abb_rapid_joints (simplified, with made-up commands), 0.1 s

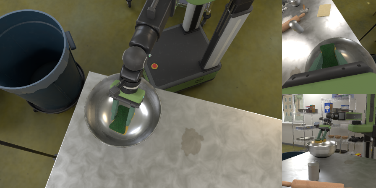R joints -48 96 0 -55 1, 566 561 181, 39 42 -82, 73 -69 0, 47. Torso joints 791. Camera 559 791 1053, -10 -32 -94, -94 34 -1
MoveAbsJ [-47.5,95.9,-0.4,-55.2,1.1], v10, fine, tool0;
g_MoveTo 46.8;
Set_torso [791.3];

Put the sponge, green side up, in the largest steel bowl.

MoveAbsJ [-45.7,90.6,0.3,-55.3,-0.3], v300, fine, tool0;
g_MoveTo 44.6;
